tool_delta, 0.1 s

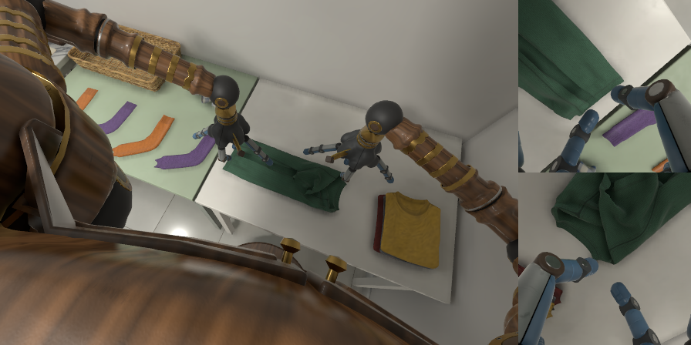R 302 768 361, 0 100 -1, 37 1 93, 30, tips 0 -25 179, 146 0 157, 0 25 178, -146 0 158. L -100 771 429, -3 100 -7, -37 -7 -93, 30, tips 0 25 179, 146 0 158, 0 -25 179, -144 0 159. Base. Camera 916, 0 91 41, 100 0 0

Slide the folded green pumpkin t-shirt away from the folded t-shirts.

R469534493500500500501i500500500m500501500r500500500 L503530494498500500500t500500500i500500500m500500500r498500498 B500500500
